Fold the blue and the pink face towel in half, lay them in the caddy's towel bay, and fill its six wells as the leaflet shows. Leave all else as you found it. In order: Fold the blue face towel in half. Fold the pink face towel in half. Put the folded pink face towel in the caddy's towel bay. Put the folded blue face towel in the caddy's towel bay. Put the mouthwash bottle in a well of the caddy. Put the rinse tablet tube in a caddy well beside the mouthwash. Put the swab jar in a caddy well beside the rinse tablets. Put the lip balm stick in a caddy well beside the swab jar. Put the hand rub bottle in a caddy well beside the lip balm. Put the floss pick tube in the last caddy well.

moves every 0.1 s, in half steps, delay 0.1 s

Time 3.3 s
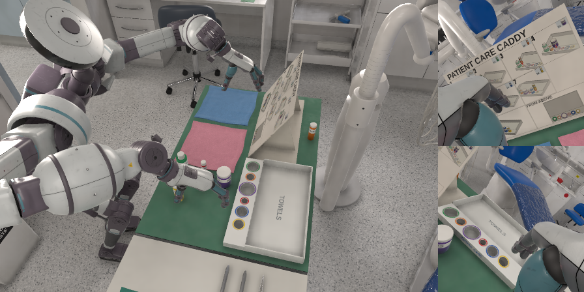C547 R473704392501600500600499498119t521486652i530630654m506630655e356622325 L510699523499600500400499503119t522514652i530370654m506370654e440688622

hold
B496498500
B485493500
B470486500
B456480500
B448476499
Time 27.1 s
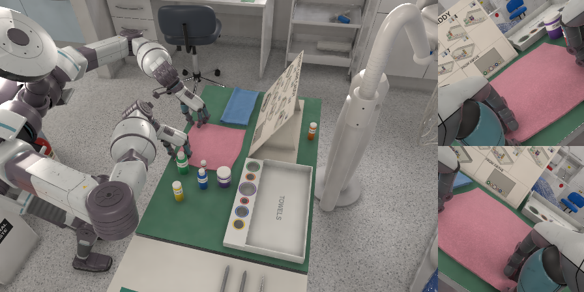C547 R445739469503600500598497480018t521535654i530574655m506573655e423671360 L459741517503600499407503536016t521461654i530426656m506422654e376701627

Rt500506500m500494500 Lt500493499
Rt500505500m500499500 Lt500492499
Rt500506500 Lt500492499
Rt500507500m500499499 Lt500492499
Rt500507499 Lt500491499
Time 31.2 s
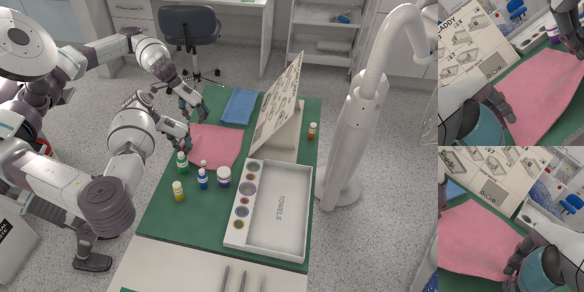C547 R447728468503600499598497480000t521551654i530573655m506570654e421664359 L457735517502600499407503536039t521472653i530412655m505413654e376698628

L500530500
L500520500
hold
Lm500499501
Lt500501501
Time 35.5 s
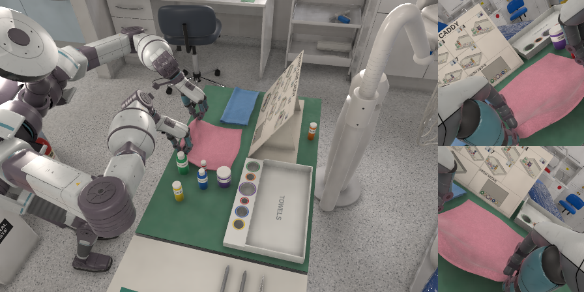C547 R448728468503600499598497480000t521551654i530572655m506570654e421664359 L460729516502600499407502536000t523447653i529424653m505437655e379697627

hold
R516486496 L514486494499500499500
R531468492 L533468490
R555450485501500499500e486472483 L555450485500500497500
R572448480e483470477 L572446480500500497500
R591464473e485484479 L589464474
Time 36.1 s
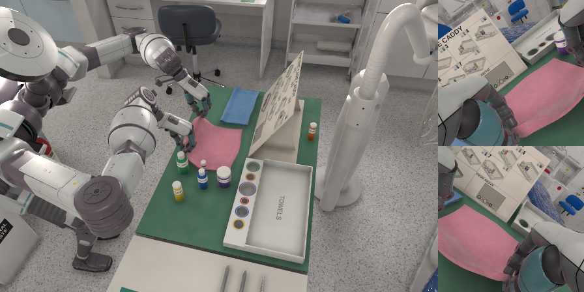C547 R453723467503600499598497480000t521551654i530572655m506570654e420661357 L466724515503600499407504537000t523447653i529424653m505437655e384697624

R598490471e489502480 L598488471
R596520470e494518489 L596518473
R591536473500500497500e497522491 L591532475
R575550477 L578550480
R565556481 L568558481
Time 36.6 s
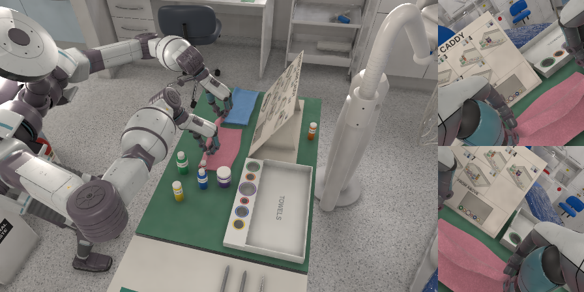C547 R476721460503600499598497480000t521551654i530572655m506570654e418661354 L489722508503600498407503537000t523447653i529424653m505437655e400699611

R558564482 L560562484
R554562484e503530500 L552560485
R541552488 L540552489
R526538492 L527540493
R511522497 L513520499
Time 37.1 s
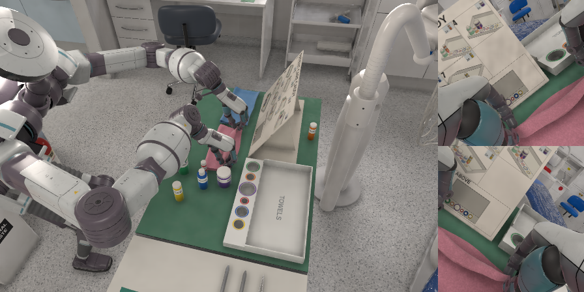C547 R491735455504600499598496480000t521551654i530572655m506570654e419669354 L503736503503600498407504537000t523447653i529424653m505437655e406706603

hold
L499502499
hold
hold
hold
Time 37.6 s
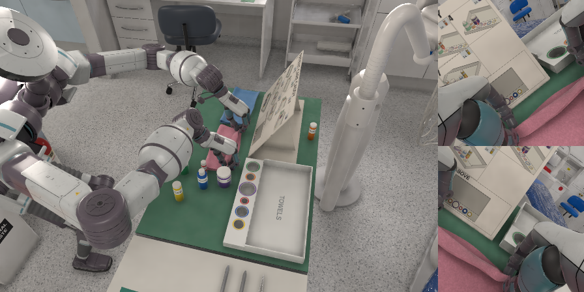C547 R492737455504600499598496480000t521551654i530572655m506570654e419670354 L505738503504600498407505537000t523447653i529424653m505438655e406707602

Rt502516494i500490497
Rt501508496i500495498m500500499 Lt500495497i500501500m501500498
Rt500493499i500505499m500508500 Lt499510500i501495501m500487500
Rt500483500i500511500m500514500 Lt498520501i501492502m500479501
Rt500481501i500512501m500513501 Lt498523502i500492502m500481500
Rt500485500 Lt499519501i500496501m501489499
Rt500491500m500502500 Lt499512500i500499500m500497499
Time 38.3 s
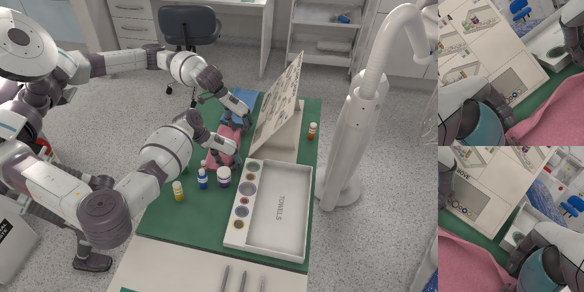C547 R492737455504600499598496480025t522537653i530582655m506582654e419670354 L505739503504600498407504537025t521463653i530417655m505419655e406707602

Rt500494500
R500496500t500496500 L500496500t500503499
R500476500t500498500 L500476500t500500499e503484503
R496452501 L496452501t501494499i500503499e506474506
R473430507t500503500 L474430508t501487498i500507498m500503499e497466517
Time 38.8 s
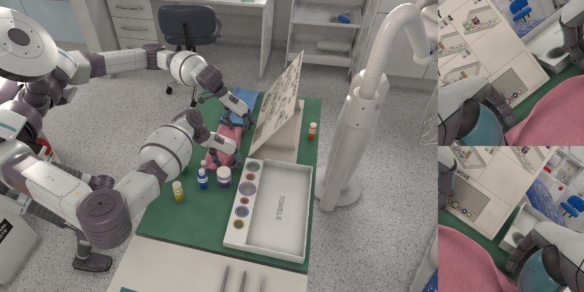C547 R492736455504600499598496480036t521528653i530585655m506584654e419670354 L505737503504600498407504537038t521474653i530416655m505415654e407706602

R445428515t500504500 L449428514t501483498i500510498m501505499e483468531
R418438525 L425438523499500499500t500502501i500497501m500499500
R404458530497498500500e499474501 L409460527t500506502i500495502m500499501
R413476526e501478507 L418480525t499507502i500493501m500497501
R438484519e503482509 L440486516
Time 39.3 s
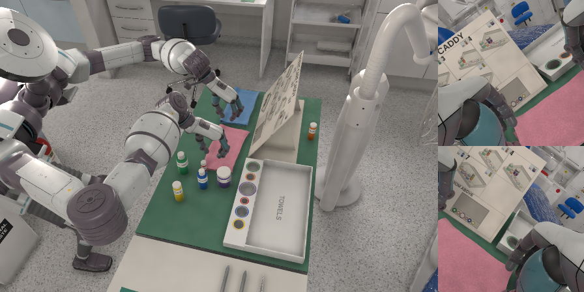C547 R478721459505600500598495480033t521531653i530585655m506584654e417662353 L491722507506600498407506536028t522467653i530419654m506417654e401699610

R467494510e503492506 L469494508
R489500503e501494504
Re500498500
R500500500
hold
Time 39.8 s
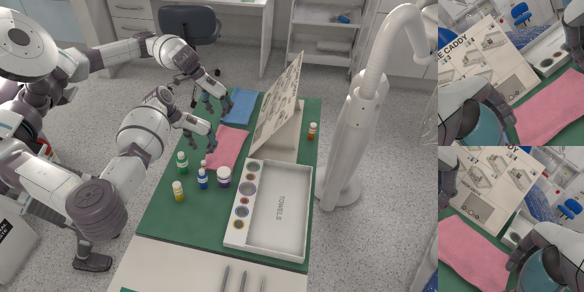C547 R469719461505600499598495481032t521531653i530585655m506584654e418659354 L484720510505600498407506537032t521468653i530416654m506416655e396698615

hold
R506518497 L504520496
R511540494501502499500 L510540493
R516566490e501536496 L516566490
R517578492e501538496 L517576492
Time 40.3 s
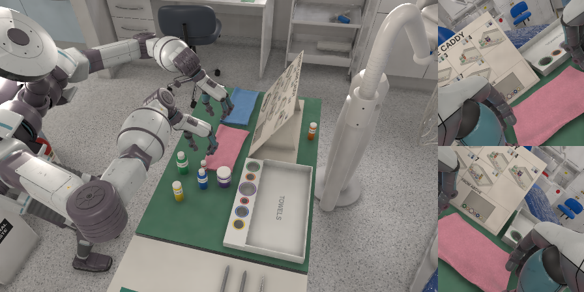C547 R470721461505600499598495481032t521531653i530585655m506584654e418662354 L484722509505600498407505537032t521468653i530416654m506416655e396700614

R511574494e503536500 L510574493
R504558499e503530503 L504556499
R499540499 L500542500501500499500
R499526499 L499528501
R499516499 L499516499
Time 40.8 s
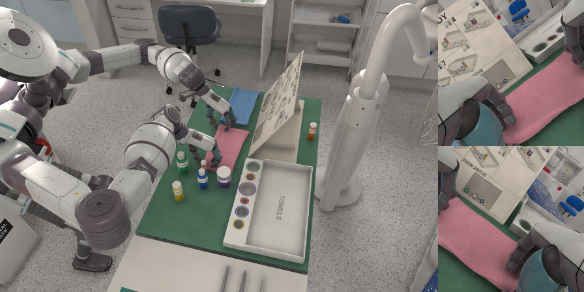C547 R473738460505600499598495480032t521531653i530585655m506584654e418670353 L487739508505600498407505537032t521468653i530416654m506416655e395706613

R500510500500502500500i500499499
L500508500
hold
Ri500499500m500500501 Lm500501500
Rt500503500i500498500m500498500 Lt500496500i500502500m500503500
Rt500504500i500497500m500496500 Lt500494500i500504500m500505500
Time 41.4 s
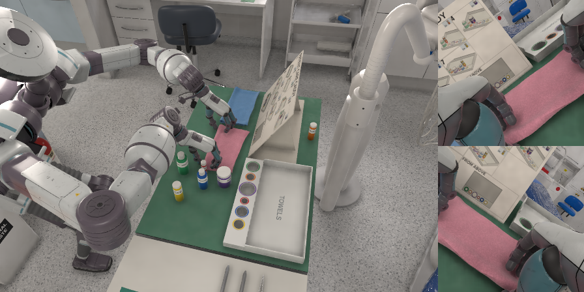C547 R473739460506600499598494479032t521531653i530585654m506584654e419671354 L486740508506600498407506537032t521468653i530416654m506415654e395707613

Rt500504500i500496500
Rt500504500i500496500m500499500 Lt500494500i500505500m500505500
Ri500496500m500501500 Lt500495500i500505500m500505500
Rt500503500i500495500 Lt500495500i500506500m500501500
Rt500503500i500497500 Lt500495500i500502500
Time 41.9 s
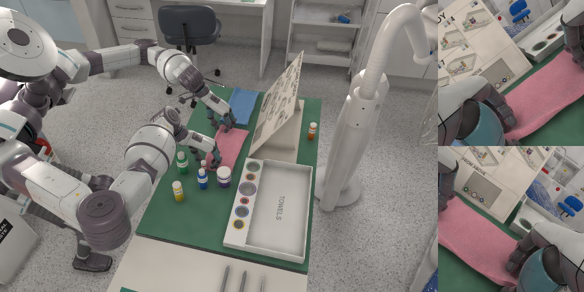C547 R473739460507600499598493479025t522537653i530583655m506583654e419671354 L487740507506600498407506537022t521461654i530418655m506419655e395707613

Rt500503500i500499499 Lt500495499
Rt500503500i500499499m500501501 Lt500495500i500501499
Rt499503500 Lt500496500
Rt499503500i500499500 Lt500497500
Rt500503500 Lt500496500
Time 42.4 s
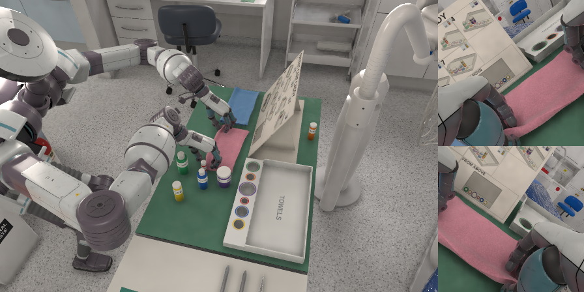C547 R473739460507600499598493479022t522541653i530583655m506584654e419671354 L487740508506600498407506537015t521454653i530418655m506419655e395707613

Rt500503500 Lt500496500
Rt500503500 Lt500496500
Rt500503500 Lt500495500
Rt500503500 Lt500494500
Rt500503500 Lt500494498i500505499m500503499
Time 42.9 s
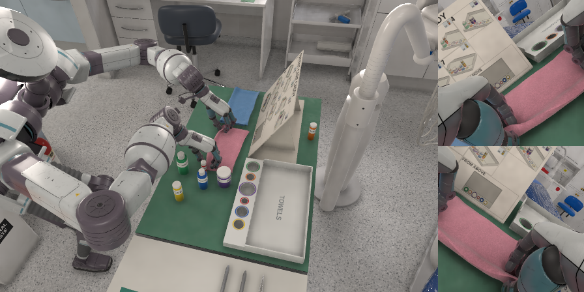C547 R473739460506600499598493479017t522546653i530584655m506584654e419671354 L487740508506600498407506537011t522449654i530418655m506418655e395707613

Rt500503500 Lt501489495i500509497m500505498
Rt500503500 Lt501485494i500513497m500507498
Rt500503500 Li500511497
Rt500503500
Rt500503500
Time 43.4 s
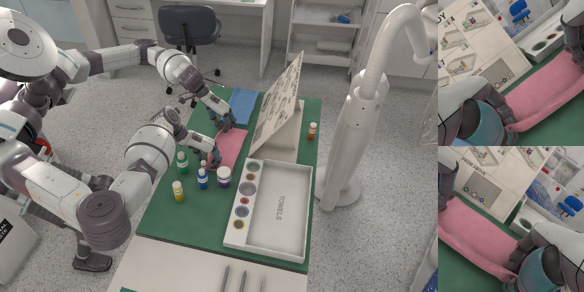C547 R473739460506600499598493479013t522550653i530583655m506584654e419671354 L487740507506600498407506537003t522443652i530420654m505420654e395707613

Rt499504500
Rt500503499i500497499m500499500
Rt501508497i500493498m500497499
Rt501512495i500489498m500496499
R499500499t501512495i500489498m500495499 L499502501
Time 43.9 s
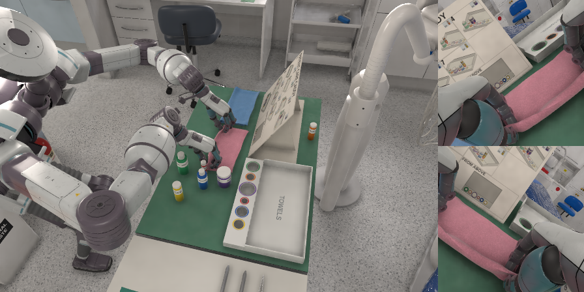C547 R473739460506600499598493479008t522555653i530582654m506583654e419671354 L487740507506600498407506537003t523443652i530420654m505420654e395707613

R499488499 L499490501
R504474499 L503474500
R511458497t500510496e497472497 L511456497
R516452496 L517452495
R517456495 L516458496
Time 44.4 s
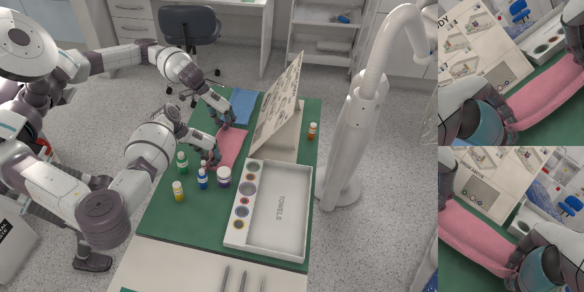C547 R473736460506600499598494479001t523558651i530580654m506580653e418669353 L487737508505600498407506537002t523443652i530421654m505421654e396705612

R513472496 L511472497
R506486497 Le504486501
L503496500
hold
hold
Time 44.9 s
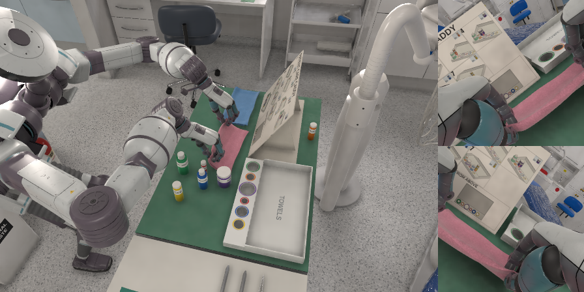C547 R476728459505600499598495479001t522558651i530580654m506580653e418665353 L490730507505600498407505537002t523443652i530421654m505421654e399702611

R500478500 L500478500
R500452500e496470499 L499452501
R501416501e494452500 L497416500
R499396501e493444501 L497396500
R499386501e493446501 L500386500
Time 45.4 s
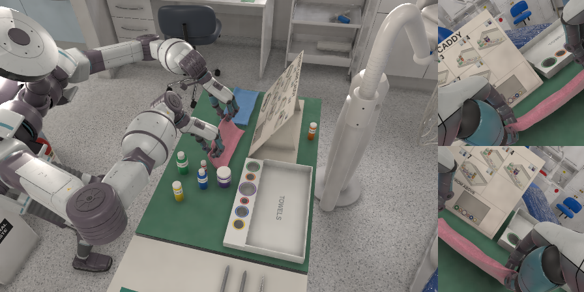C547 R476719459506600499598494479001t522558651i530580654m506580653e417660353 L490721507505600498407505537002t523443652i530421654m505421654e401698611

R503384497 L503384497
R509390486e486450497 L506390486
R514394472e478450486 L513394470
R525410445500498500500e466460469 L523410446
R535428424 L532428424500498500500
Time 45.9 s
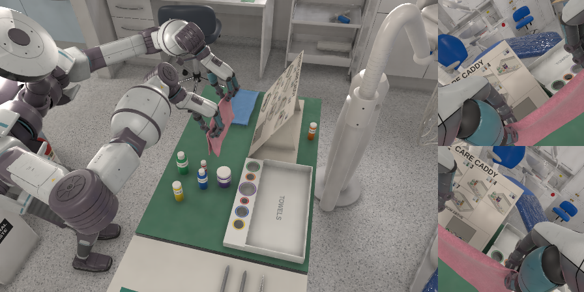C547 R477691456506600499598494479001t522558651i530580654m506580653e414647352 L491693504505600498407505537002t523443652i530421654m505421654e409687605

R543452404501498501500 L539450406
R546472399 L543470399500498500500
R548488394500498500500e455516443 L546486396e559478412
R548500397e454516444 L545500397
R545518397500498500500e457526447 L543514399500498497500
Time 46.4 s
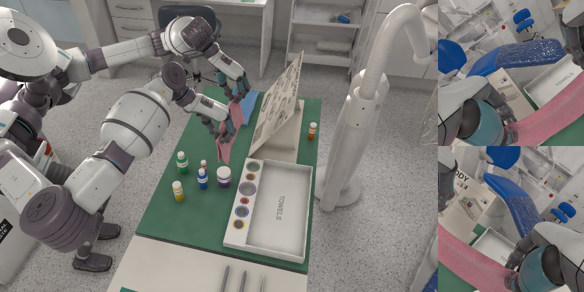C547 R487680434505600499598495481001t522558651i530580654m506580653e403647339 L500681482504600498407504536002t523443652i530421654m505421654e425679584

R543530399500498500500e461534452 L542530400
R543548401e464536457 L541548404499498499500
R543556407499498499500 L542556409499498499500
R542564414 L542566414
R543562421501498499500 L543564421
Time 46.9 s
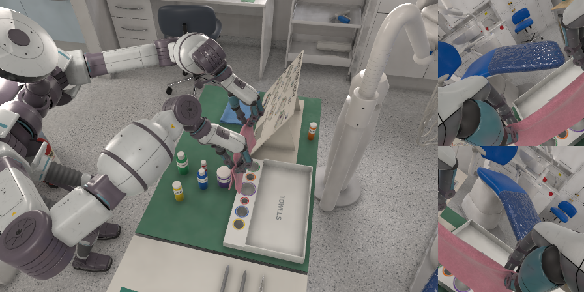C547 R498688409504600499598496483001t522558651i530580654m506580653e394654328 L510689457504600498406504534002t523443652i530421654m505421654e435680562

R544572437500498500500e487532484 L544574437499498499500e512526444
R549582452500498500500e503532497 L549582455
R553584474e513526507 L553586474500500500500
R555584485500500500500 L557588484
R561564488 L564566488499500496500
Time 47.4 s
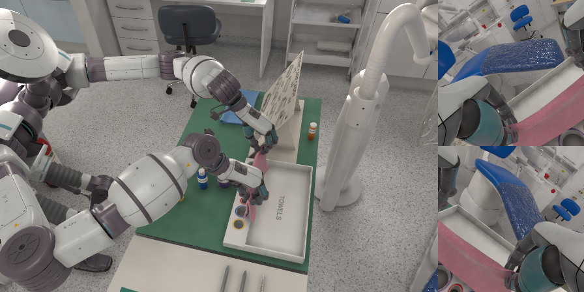C547 R510707394503600499599497484001t522558651i530580654m506580653e392663325 L521708442503600499406503533002t523443652i530421654m505421654e438687547

R561556485500500497500 L561556488
R564540485499500493500 L564542488499500493500
R562538486499500493500 L562538486497500491500
R557544489499500490500e521518519 L558546488496500490500
R548552492499500487500e517520514 L551554492496500487500
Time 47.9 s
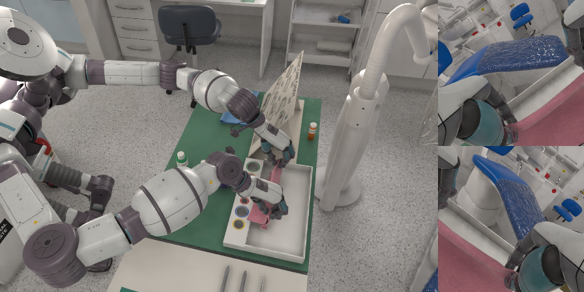C547 R526719390506600499599494484001t522558651i530580655m506580653e399669331 L537720438505600498406506533002t523443652i530421654m505421654e439691537

R541556493499500484500 L544560493496500487500
R535552493497500486500 L537554495494500486500e497526494
R528546495497500489500 L530546496496500487500
R520534497 L521536499
R511520500501500496500 L511522500499500496500
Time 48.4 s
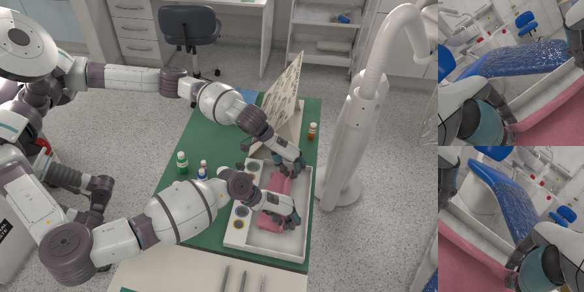C547 R536731387514599497598485485001t522558651i530580655m506580653e403675334 L547732435513599495407515533002t523443652i530421654m505421654e438697532

Ri499491497
R500500500
hold
hold
hold
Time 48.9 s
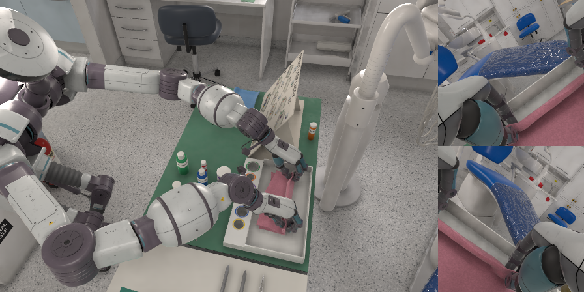C547 R538734387517599498597483485001t522559651i530580654m506580653e403677334 L550735435516598494407517533002t523443652i530421654m505421654e438698532

hold
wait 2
R504498499t501506498i500492498 L506500500t500492497i500509498m501503499
R509498497t500493501i500497499m500501500 L510500499t499505499i500503499m501500499
R511496497t499478502i500502500m500504501 L513496496t499520501i500497500m500496500
R514494497t499475502i500504500m500504501 L513494496t499523501i500495500m500495500
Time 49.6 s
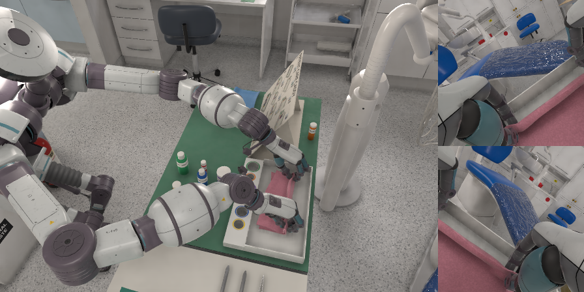C547 R539734387517599498597483485005t522555652i530580654m506580653e403677335 L551735435516598494407517533005t522447652i530422654m506421654e438698531

R517490497t499479501m500503501 L516490496t499520501i500494501m500495501
R518490496t500491500 L518490496t500509500
R520488495 L520488495i500499500m500499500
R520482495 L518484496
R513464496e507478507 L513466499
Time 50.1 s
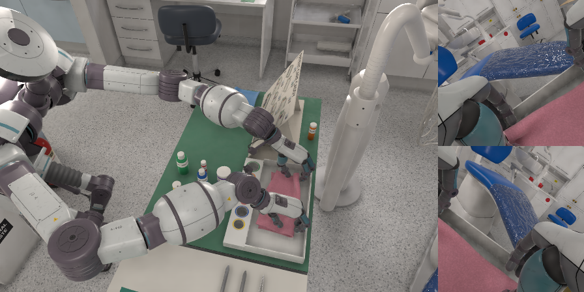C547 R543732386517599498597483485032t521532653i530584654m506584654e406676337 L555733434516599494407517533032t521468653i530416655m506415654e439696526

R500448503 L501446501
R477430514 L477430511
R450430526 L450430524
R426442539499502501500e471470470 L427446540501500501500e495492592
R408464549e466476469 L410464549501500504500e489500603
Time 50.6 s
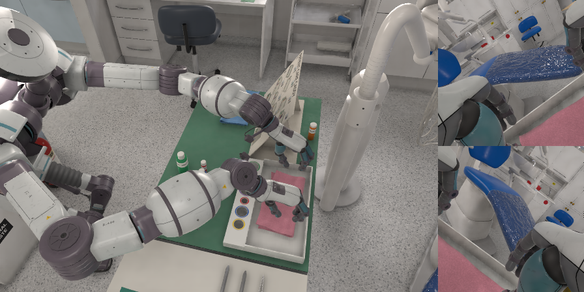C547 R538718389517598498597483485032t521532653i530584654m506584654e404671336 L550719436517598494407518533033t522468653i530416655m506415654e439691530

R400476556501502504500e466482469 L402478554e483506606
R399480554e469486471 L400480556500502506500e478510600
R399480554500500506500e472486477 L399480554e476506593
R399480554500500506500e478486483 L400480556503502506500e474504587
R402480560e485486487 L402482557e472502583
